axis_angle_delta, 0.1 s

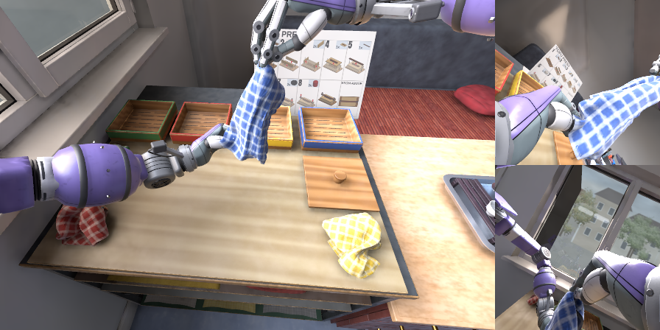R 515 -26 389, -15 60 -79, 5 80 59, 0, tips 12 43 123, 21 46 124, 4 52 127, -13 47 121. L 536 -6 189, -21 -98 3, -98 20 -6, 0, tips 15 -45 125, 22 -53 126, 3 -48 126, -13 -47 122. Base. Head 0 50. Camera 173 0 539, 64 0 -77, 0 -100 0

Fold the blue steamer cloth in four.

right position: -0.1 -1.9 -1.6; rotation: 0.34 0.74 -0.57 8.7; thumb: 0.9 3.9 -2.4; index: -0.4 -2.3 -1.4; middle: 0.1 -1.6 -1.0; ring: 0.0 0.0 0.0
left position: 1.2 0.3 2.1; rotation: 0.60 -0.53 0.60 6.7; thumb: 0.6 -4.5 -2.7; index: -0.3 2.6 -1.4; middle: 0.2 1.4 -0.9
base: 0.0 0.0 0.0
